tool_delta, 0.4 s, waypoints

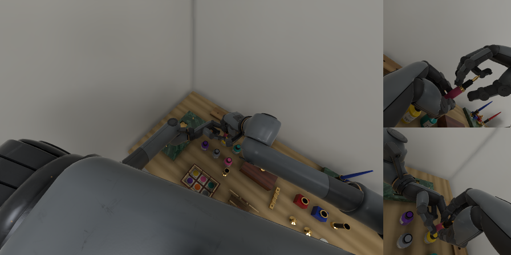R 147 537 288, 2 100 -1, -28 1 96, 20, tips 16 29 124, 25 67 125, 6 65 124, -13 40 65. L 144 584 296, 86 1 -50, -50 2 -86, 8, tips 17 -34 123, 25 -60 124, 6 -59 124, -14 -43 56. Base. Head 20 60. Camera 729, 0 87 50, 100 0 0

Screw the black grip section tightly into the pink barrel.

R499501498499500407499t500500500i500498500m500499500r500501502 L499500499500500500492t502482494i499511496m500508496r500500500 B500500500 E499499
